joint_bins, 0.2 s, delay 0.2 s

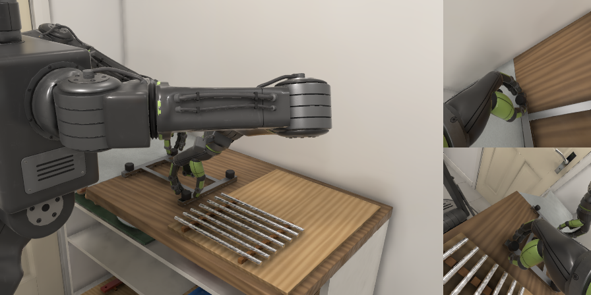R joints 92 42 -114 108 115 -41 -53, 381 -81 37, 0 -1 -100, -19 98 -1, 33, tips 15 23 124, 24 71 126, 7 71 126, -10 40 66, -21 39 60. L joints 94 33 -115 98 49 -63 95, 555 149 37, -1 -1 -100, -98 -21 1, 33, tips 15 -23 124, 24 -71 126, 6 -71 125, -10 -41 66, -21 -40 59. Torso joints 404. Base. Camera -285 -731 524, 72 59 -37, 65 -76 4

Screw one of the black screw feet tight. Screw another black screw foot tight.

125 103 133 101 136 78 63 89 128 128 128 128 128 128 128 128 128 128 128 128 128 128 128 123 103 134 92 158 90 177 89 128 128 128 128 128 128 128 128 128 128 128 128 128 128 128 127 128 128 128
